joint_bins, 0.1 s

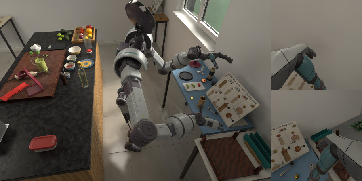R joints 70 72 -85 113 21 -29 121, 675 -282 981, 30 64 -71, 90 -43 -1, 119, tips 21 -14 152, 30 130 154, 6 130 154. L joints 39 20 -21 127 7 -62 100, 710 49 1307, 61 -77 -18, -80 -59 -13, 119, tips 21 14 152, 30 -130 154, 6 -130 154. Torso joints 553. Base. Camera 217 -1126 2036, -12 71 -69, 99 17 0

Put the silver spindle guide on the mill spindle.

128 128 128 128 128 128 128 255 128 128 128 128 128 128 128 128 128 122 137 123 127 123 138 140 255 128 128 128 128 128 128 128 128 128 128 128 128 128
